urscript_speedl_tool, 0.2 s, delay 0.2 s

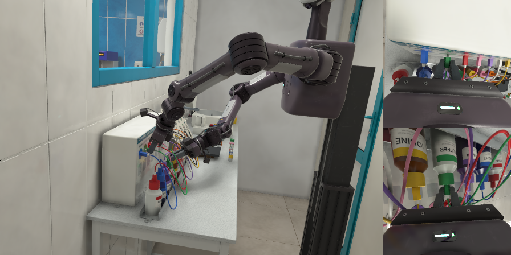R -57 411 1182, -85 41 -33, 35 -1 -93, 14. L -128 348 1090, -37 85 38, 15 -35 92, 14. Base. Camera 555, 2 22 97, 100 -8 0

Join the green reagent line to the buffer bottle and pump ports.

speedl(in_tool([-0.072, -0.001, -0.009, -0.01, -0.16, 0.02]), a=5) # right
rq_move(255) # right
speedl(in_tool([0.058, 0.006, 0.007, 0.01, 0.13, -0.02]), a=5) # left
rq_move(255) # left
set_base([0.000, 0.000, 0.00])
